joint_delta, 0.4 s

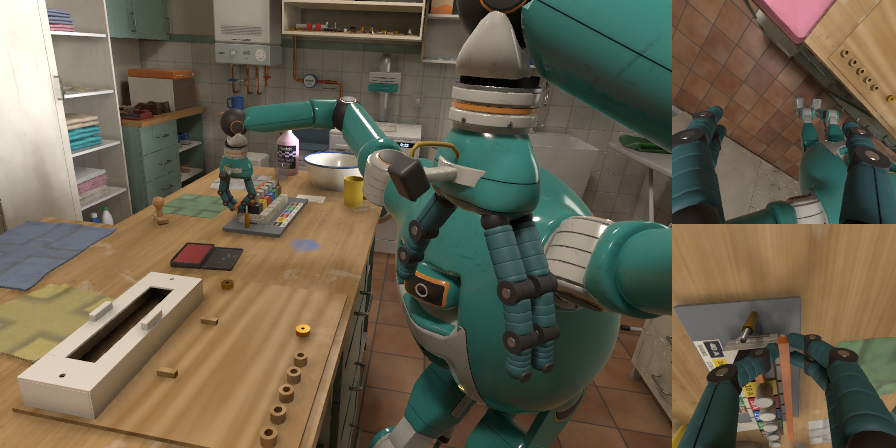R joints 110 130 -93 102 97 -86 34, 310 -632 71, -4 -15 -99, 78 -62 6, 6, tips 0 -12 145, 12 11 147, -12 11 147. L joints 147 94 -78 110 -53 115 -34, 369 295 292, 0 0 -100, 0 -100 0, 126, tips 0 75 145, 12 -74 147, -12 -74 147. Torso joints 392. Base. Camera 616 531 485, -44 -82 -36, -89 45 5

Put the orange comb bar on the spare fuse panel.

R495499492504497512506494t500522488i500482492m500482491 B500500500
